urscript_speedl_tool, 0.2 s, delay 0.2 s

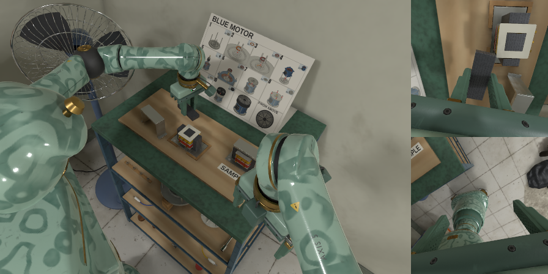R 127 529 223, 0 100 0, 57 0 -82, 110. L -22 720 708, 0 100 1, -77 1 -64, 30. Camera 823, 4 77 63, 100 -5 0

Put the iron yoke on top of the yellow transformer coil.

speedl(in_tool([0.000, 0.000, 0.000, 0.00, 0.00, 0.00]), a=5) # right
rq_move(0) # right
speedl(in_tool([0.090, 0.085, 0.030, 0.02, -0.03, -0.35]), a=5) # left
rq_move(255) # left
